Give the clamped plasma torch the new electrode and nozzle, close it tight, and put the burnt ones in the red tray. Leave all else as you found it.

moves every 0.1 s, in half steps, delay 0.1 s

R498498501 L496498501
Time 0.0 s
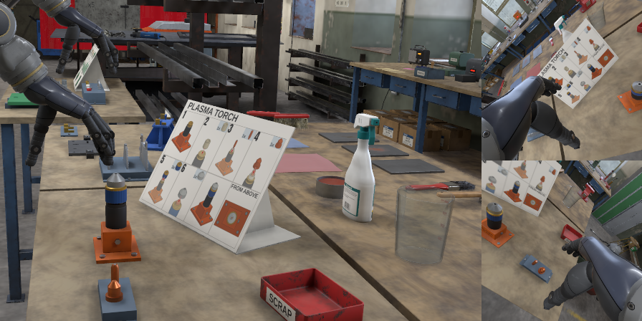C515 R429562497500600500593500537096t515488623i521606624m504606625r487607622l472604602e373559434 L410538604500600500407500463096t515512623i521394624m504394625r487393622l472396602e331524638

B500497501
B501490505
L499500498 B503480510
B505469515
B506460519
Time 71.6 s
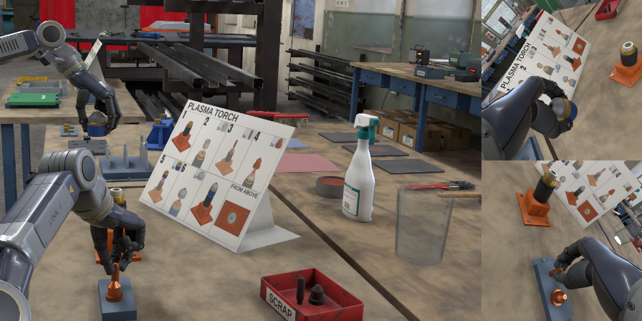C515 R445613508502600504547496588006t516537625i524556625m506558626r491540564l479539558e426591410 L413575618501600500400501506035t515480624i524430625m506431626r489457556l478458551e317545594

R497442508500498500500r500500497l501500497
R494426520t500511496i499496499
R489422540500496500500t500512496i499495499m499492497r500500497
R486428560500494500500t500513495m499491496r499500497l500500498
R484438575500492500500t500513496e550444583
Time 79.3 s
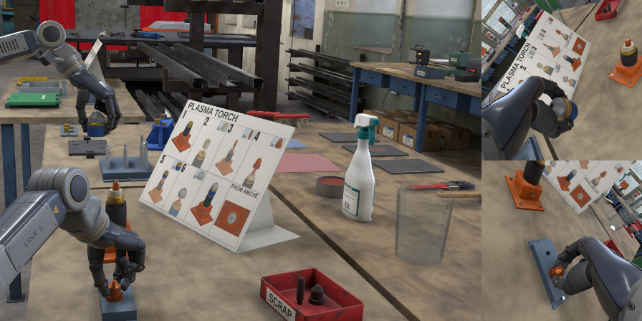C515 R447618496502600504556495583018t515528624i523560626m506563625r490541566l479539559e416595400 L413575618501600500400501506035t516480624i524430625m507431626r489457556l478458551e318545594

R498464499r500500497l500500497
R497440505i499498499e544472513
R496424514500498500500t500503499m500498499r500500497l500500497e561460524
R491422537500494500500t500504499i500498500m500498499r500500497l500500498e573454546
R487430558500492500500t499501501i501498501m500496501r500500504l500500503e578452568
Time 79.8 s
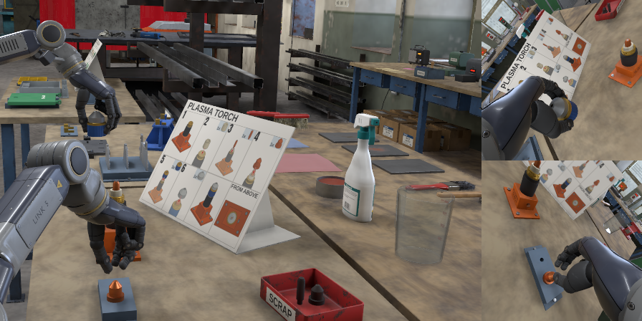C515 R447604499502600504555495584008t516535623i523558624m506559624r490541562l479539556e429586406 L413575618501600500400501506035t516480624i524430625m507431626r489457556l478458551e318545594

R485442578500490500500m500497501e572452581
R483452588500486500500t500501502i500497501m500496501
R481458592501486498500t500504500i500495500m500495500
R481460592501488498500t500505500i500494500m500495500
R479460591501488498500t500506500
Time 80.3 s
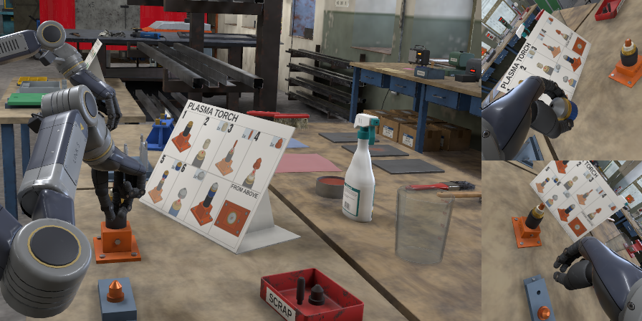C515 R443591519502600504546496589002t515537625i524554626m506554626r490541566l479539559e443576425 L413575618501600500400501506035t516480624i524430625m507431626r489457556l478458551e317545594

R481460592502486501500t500505499i499497499m500498499r500500499e520454588
R482468590502488501500t501509497i498495498m500495498r500500497l500500498e511456585
R482476590503490499500t501507497i499497498m500496498l501500497e500464583
R483486588501492498500t500504499i500498499m500497499r500500497
R483496584r500500497l500500498
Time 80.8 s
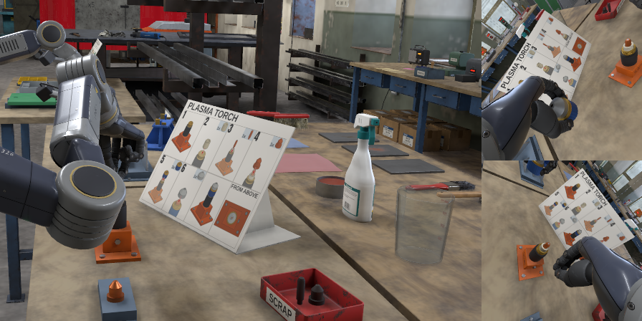C515 R438582545501600504536496593000t515542624i524550625m507550625r490541564l479539558e447564449 L413575618501600500400501506035t516480624i524430625m507431626r489457556l478458551e317545594

R485504569503498499500l500501498
R491508549r499501498
R498506522
hold
R500500496
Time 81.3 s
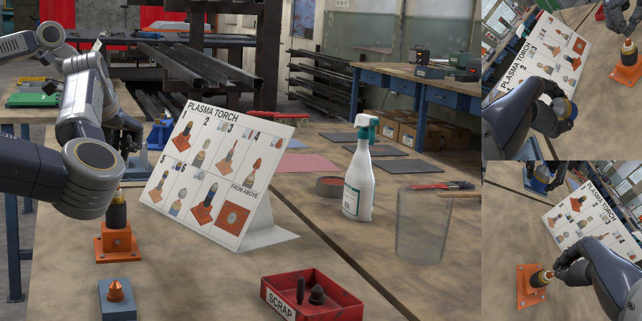C515 R435582562501600504533496594000t515542625i524551625m507551625r490541561l479541555e443561464 L412575618501600500400501506035t516480624i524430625m507431626r489457556l478458551e317545594

hold
hold
hold
hold
hold
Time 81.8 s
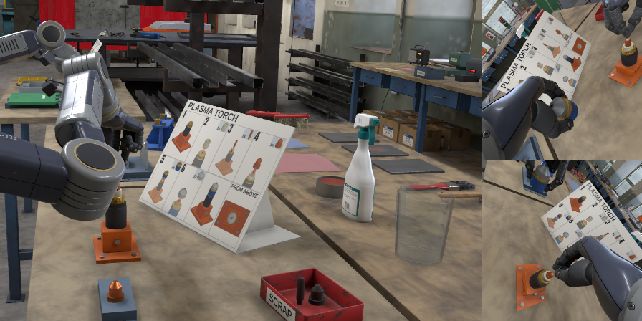C515 R435582562502600505533495594000t515542625i524551625m507551625r490541561l479541555e443561464 L412575618501600500400501506035t516480624i524430625m507431626r489457556l478458551e317545594

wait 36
Lt503459484i497522493
hold
hold
hold
Rm499498499
hold
hold
hold
R504498472t500503499i499499500m500499499r500500501l500500501
R508496446t500495500i500506501m501507500r500500502l500500502e515508457
